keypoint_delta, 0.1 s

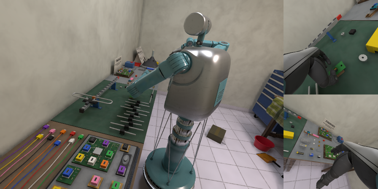R 371 291 1471, 0 100 0, -75 0 66, 96, tips 15 -12 123, 21 106 124, 4 106 125. L -9 560 1152, 0 100 0, 98 0 -21, 11, tips 18 -28 107, 17 -66 108, 7 -43 74. Base. Camera 1376, 6 44 90, 99 -14 0

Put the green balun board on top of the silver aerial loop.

R500500500500500500500500500 L500501501501499499501500498t500500500i500500500m500500500 B500500500
